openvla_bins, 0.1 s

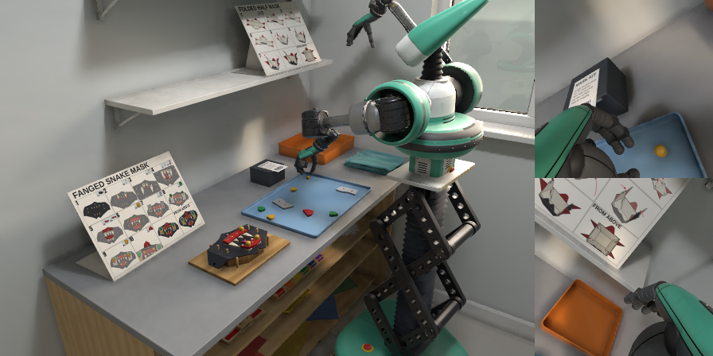R 410 -590 1979, 2 92 40, -78 -23 58, 96, tips 15 -12 123, 21 106 124, 4 106 125, -13 107 122, -28 104 102. L 175 -29 1994, 2 92 40, 94 12 -32, 24, tips 15 -28 124, 24 -66 125, 6 -67 125, -10 -40 66, -22 -39 59. Base. Camera 827, -2 -92 -40

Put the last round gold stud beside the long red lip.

128 128 128 128 128 128 255 128 128 128 128 128 128 128 128 128 128 128 128 128 128 128 130 127 136 128 130 128 63 128 128 128 128 128 128 128 128 128 128 128 128 128 128 128 128 128 128
